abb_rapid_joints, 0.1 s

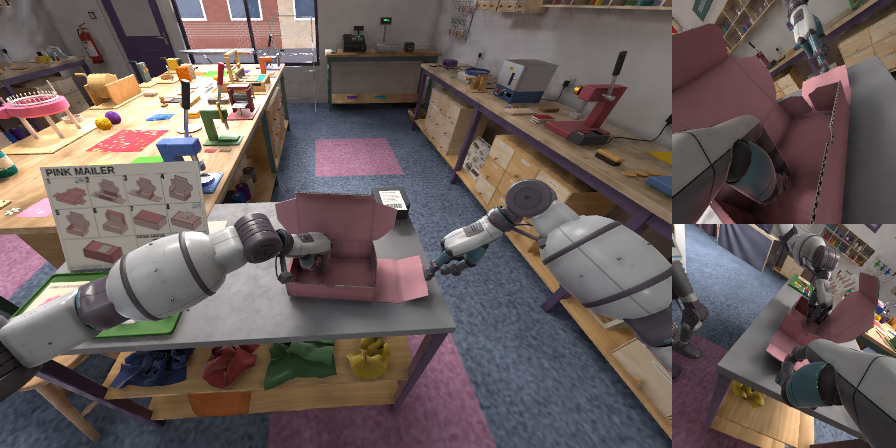R joints 51 52 -24 101 88 -88 -59, 618 -325 52, -1 -6 -100, 5 100 -6, 0, tips 45 95 117, 40 130 151, 7 50 81. L joints 69 46 -63 115 50 -52 10, 651 50 23, 13 -6 -99, -61 78 -13, 0, tips 19 -53 151, 25 -65 155, 9 -56 79. Torso joints 483. Base. Head 0 42. Camera 191 -1 605, 75 0 -67, 0 -100 0
T_ROB_R: MoveAbsJ [50.9,51.7,-24.2,101.2,88.0,-88.4,-58.8], vmax, fine, tool0;
T_ROB_R: g_MoveTo 0.0;
T_ROB_R: Set_thumb [44.7,95.4,116.6];
T_ROB_R: Set_index [39.6,130.2,151.4];
T_ROB_R: Set_middle [7.2,49.6,80.7];
T_ROB_L: MoveAbsJ [68.7,46.1,-63.4,114.6,49.8,-52.0,10.5], vmax, fine, tool0;
T_ROB_L: g_MoveTo 0.0;
T_ROB_L: Set_thumb [18.8,-53.1,151.4];
T_ROB_L: Set_index [25.0,-64.7,154.8];
T_ROB_L: Set_middle [8.5,-55.9,78.7];
Set_torso [483.5];
Set_base [0.0,0.0,0.0];
Set_head [0.0,42.0];

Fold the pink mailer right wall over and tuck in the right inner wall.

T_ROB_R: MoveAbsJ [51.6,51.1,-24.7,100.8,87.5,-88.3,-58.3], vmax, fine, tool0;
T_ROB_R: Set_thumb [44.9,95.8,117.0];
T_ROB_R: Set_index [40.4,151.0,142.5];
T_ROB_R: Set_middle [7.1,49.6,80.6];
T_ROB_L: MoveAbsJ [67.6,45.6,-63.9,112.7,49.3,-50.0,9.6], vmax, fine, tool0;
T_ROB_L: Set_thumb [25.6,-81.5,137.9];
T_ROB_L: Set_index [30.9,-32.2,138.7];
T_ROB_L: Set_middle [8.6,-55.9,78.6];
Set_torso [482.1];
Set_base [0.0,-0.1,0.0];
